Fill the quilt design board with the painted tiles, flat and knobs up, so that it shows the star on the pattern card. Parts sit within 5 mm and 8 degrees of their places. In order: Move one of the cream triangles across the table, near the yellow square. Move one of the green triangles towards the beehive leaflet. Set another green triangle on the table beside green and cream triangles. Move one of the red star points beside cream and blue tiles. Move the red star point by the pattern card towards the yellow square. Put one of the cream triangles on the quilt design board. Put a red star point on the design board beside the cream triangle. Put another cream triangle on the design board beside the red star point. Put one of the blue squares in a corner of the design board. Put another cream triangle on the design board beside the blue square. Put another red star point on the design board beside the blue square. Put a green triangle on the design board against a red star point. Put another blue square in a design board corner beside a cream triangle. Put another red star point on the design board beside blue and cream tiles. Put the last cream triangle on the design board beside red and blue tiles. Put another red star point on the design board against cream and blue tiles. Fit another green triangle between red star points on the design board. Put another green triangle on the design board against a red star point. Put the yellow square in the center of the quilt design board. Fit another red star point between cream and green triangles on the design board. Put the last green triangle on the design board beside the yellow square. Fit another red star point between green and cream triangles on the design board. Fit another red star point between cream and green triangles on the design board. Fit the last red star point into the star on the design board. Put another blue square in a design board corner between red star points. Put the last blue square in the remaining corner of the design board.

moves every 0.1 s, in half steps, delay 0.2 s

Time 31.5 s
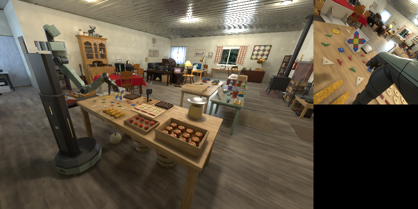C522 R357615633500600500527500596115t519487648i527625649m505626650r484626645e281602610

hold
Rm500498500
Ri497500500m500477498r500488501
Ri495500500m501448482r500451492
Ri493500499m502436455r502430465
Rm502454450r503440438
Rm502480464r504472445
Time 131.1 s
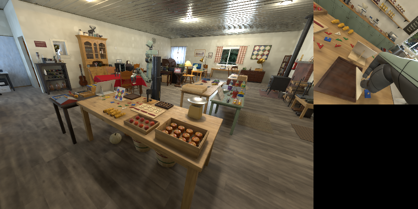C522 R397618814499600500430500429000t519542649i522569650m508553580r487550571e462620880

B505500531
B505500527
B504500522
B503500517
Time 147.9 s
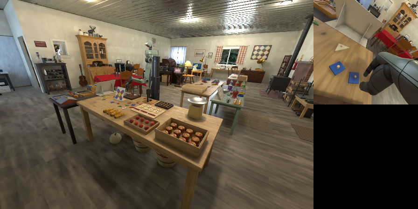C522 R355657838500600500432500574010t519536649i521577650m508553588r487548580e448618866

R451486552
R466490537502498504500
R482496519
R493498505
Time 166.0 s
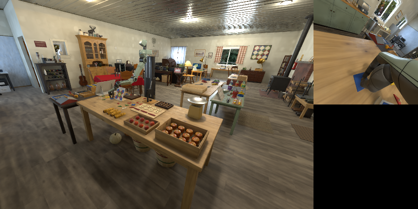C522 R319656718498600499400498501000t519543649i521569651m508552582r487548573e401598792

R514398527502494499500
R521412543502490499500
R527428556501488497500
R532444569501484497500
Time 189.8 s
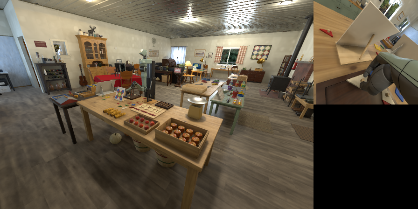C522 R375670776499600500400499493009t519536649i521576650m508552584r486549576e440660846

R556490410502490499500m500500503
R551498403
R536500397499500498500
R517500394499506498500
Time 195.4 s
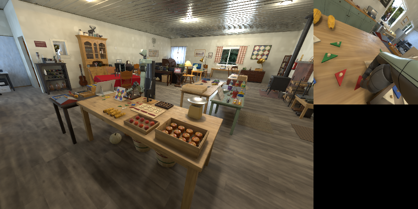C522 R388666738499600500402499482000t519541649i522568651m508553581r487550572e433657818

R467502600502474499500
R468502595502474499500
R469500588501474502500
R470500581501474502500
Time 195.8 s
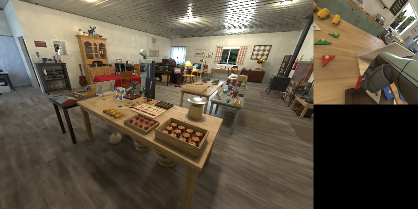C522 R382666760500600499407499462000t519541649i522568651m508553581r487550572e437660839

R472500571501474502500
R474500564500476500500
R476500561502478499500
R477500558503478501500
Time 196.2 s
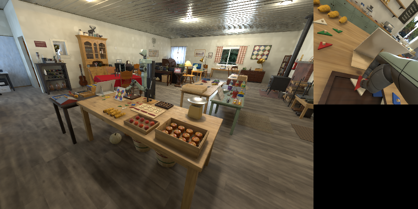C522 R376666776499600499417499445000t519541649i522568651m508553581r487550572e445659849

R477500558501478502500
R477500556501478502500
R477500556503478501500
R479502553503480501500
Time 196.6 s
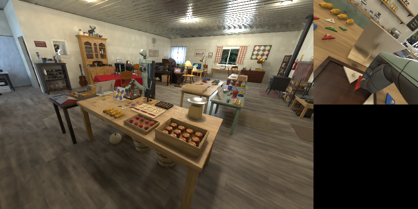C522 R371666789499600499428499431000t519541649i522568651m508553581r487550572e450659849

R485514535502488499500
R492526517502494499500
R498520505
hold
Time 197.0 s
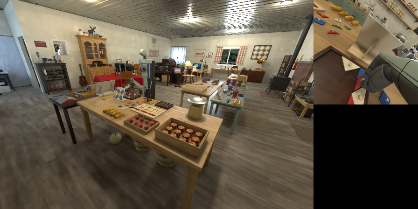C522 R367668797499600500435499424000t519541649i522568651m508553581r487550572e451659847

hold
hold
R499508498500502500500
R501516497500504500500
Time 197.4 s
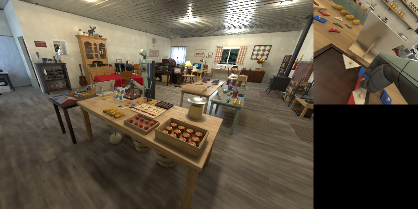C522 R367669797499600500436499424000t519541649i522568651m508553581r487550572e452659847

R502516499
R500512500
R500512500
R500510500
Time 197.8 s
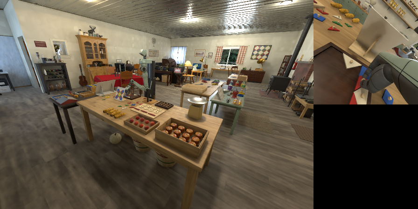C522 R367672797499600500434499425000t519541649i522568651m508553581r487550572e454659848

R498506501
R498502501498502501500
R498502501
R500502500500500500500
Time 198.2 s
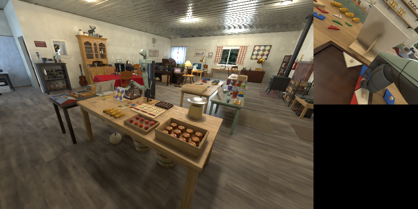C522 R367674797499600500434499425000t519541649i522568651m508553581r487550572e455658849

R500502500
hold
hold
R500498500t501505499i501495499r500500499
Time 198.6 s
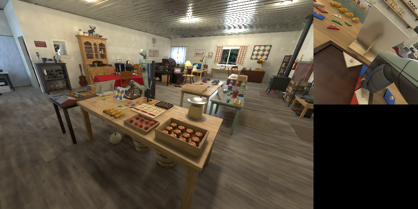C522 R367674797499600500434499425000t519541649i522568651m508553581r487550572e455658849

Rt500502500i500498500r500500499
Rt500499500i500500499r500500501
Ri500501500r500500501
Rt500499500
R500498500i500501500
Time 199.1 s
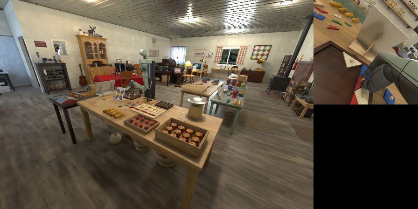C522 R367674797499600500434499425002t519540649i522568651m508553581r487550572e455658849

Rt500497500i499503500
R498494501t500494499i499508499m500500502r500499502
R494474501r500499505
R480456500t500497499m500500503r500499505
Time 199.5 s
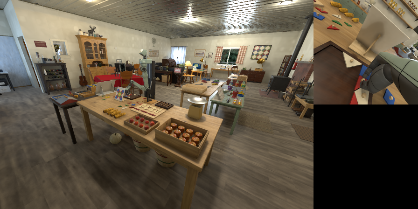C522 R367674797499600500434499425005t519538649i521571651m508553581r487550572e454658848

R445462498500502500500t501501500i500502500m500500503r500500504
R407478497499504498500r500500503
R390488498499504498500t500501500m500500503
R388494499500504500500
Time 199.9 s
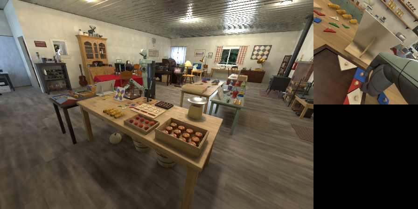C522 R359667797498600500433499426011t519535648i521577650m508553584r487549578e439660843

R390496498501504502500m500500503
R392498497501504502500
R391498496501506502500i500499500m500500502
R389498496m500500502
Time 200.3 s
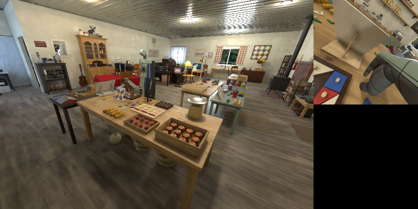C522 R334665797500600500431500428011t519535648i521577650m508553587r487549579e417657838

R389500496499504503500
R390500498499506503500
R392498497
R392498497501504502500
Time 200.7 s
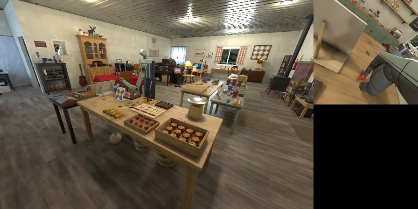C522 R310665796500600500429500430010t519535648i521576650m508553590r487549579e398651835

R389500496500506504500
R389500496500506504500
R393498499
R394498498499504503500
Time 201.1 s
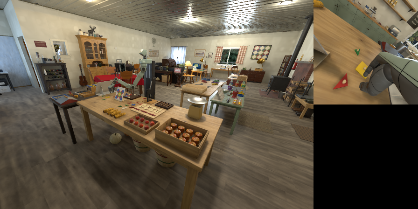C522 R286665796500600500426500432010t519535648i521576650m508553590r487549579e380640833

R404500496499506503500
R415502496
R422504497500504504500
R434506499
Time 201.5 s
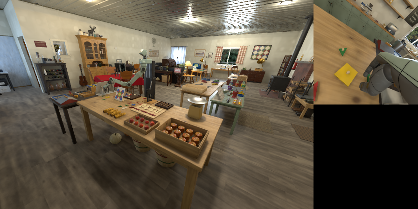C522 R263665795501600500424501435010t519535648i521576650m508553590r487549579e363626831

R445508498
R449512498500502504500
R464522498
R485536500
